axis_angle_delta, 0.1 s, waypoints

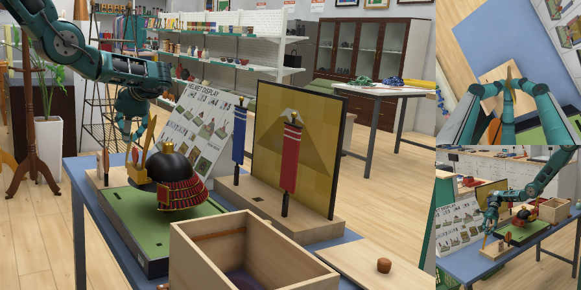R 504 193 896, 3 37 -93, 44 -84 -32, 5, tips 0 -10 153, 11 7 153, -7 4 153. Base. Camera 46 -951 1208, 54 80 -26, 83 -55 5

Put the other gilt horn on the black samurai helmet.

position: 0.0 -0.1 0.1; gripper: 0.0; thumb: 0.0 1.7 -0.8; index: -2.2 -1.3 -1.3; middle: 1.7 -1.0 -1.3
base: 0.0 0.0 0.0
